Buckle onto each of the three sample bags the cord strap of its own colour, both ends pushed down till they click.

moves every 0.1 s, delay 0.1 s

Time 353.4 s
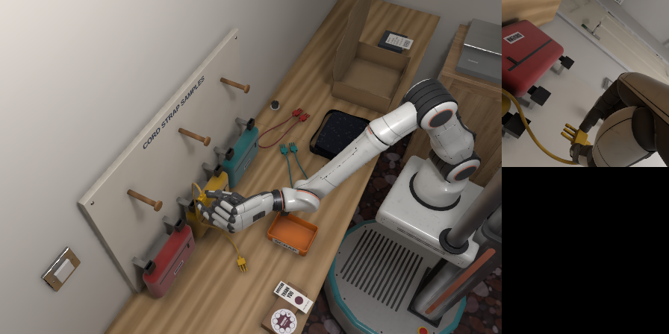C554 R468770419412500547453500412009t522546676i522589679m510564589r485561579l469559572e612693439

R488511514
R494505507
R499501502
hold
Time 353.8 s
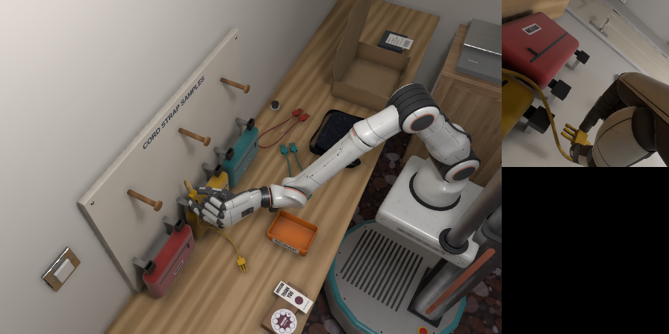C554 R461776425412500547453500412009t522546676i522589679m510564589r485561579l469559572e605697440

hold
hold
R499501503501500500500
R497504505502499500500
R496506505
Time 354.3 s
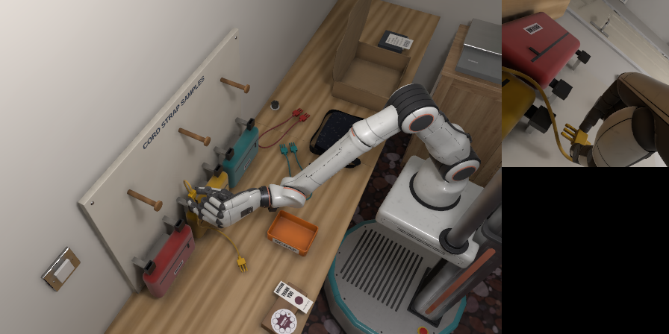C554 R461777426412500547453501412009t522546676i522589679m510564589r485561579l469559572e605697441

R498506503501499501500
R500506501
R501507501
R501506500
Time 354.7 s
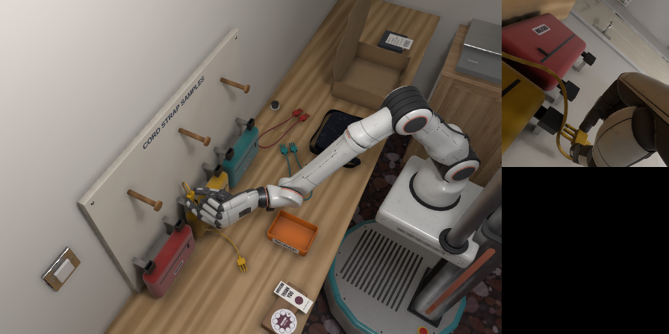C554 R459780427411499545454502411009t522546676i522589679m510564589r485561579l469559572e602699441

R501505500
R501505500
R501504501
hold
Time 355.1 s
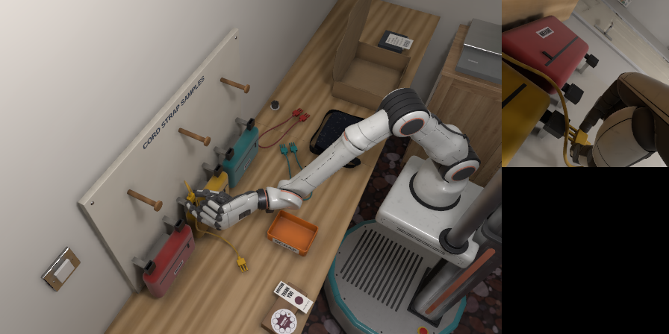C554 R459782427411498546454502411009t522546676i522589679m510564589r485561579l469559572e601701441

hold
hold
hold
hold
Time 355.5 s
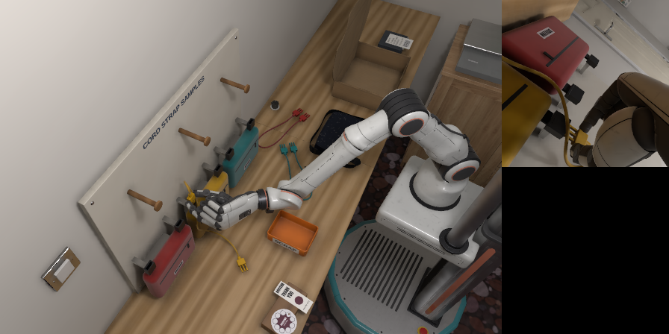C554 R459783427411498545454502411009t522546676i522589679m510564589r485561579l469559572e600701441

hold
hold
hold
hold
